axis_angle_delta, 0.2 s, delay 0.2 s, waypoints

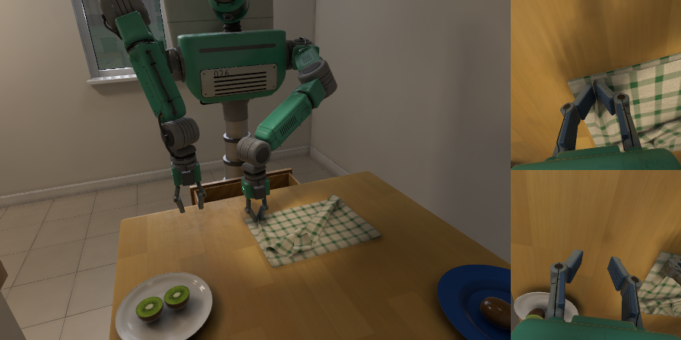R 498 -281 198, 0 0 -100, 2 100 0, 40. L 516 -93 122, 0 1 -100, 3 100 1, 3. Base. Camera 1290 -344 675, -86 28 -44, 33 94 -4

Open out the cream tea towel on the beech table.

right position: 0.0 -0.1 0.0
left position: 0.0 1.3 1.5; rotation: -0.27 0.79 -0.55 0.4; gripper: 0.0
base: 0.0 -0.1 0.0
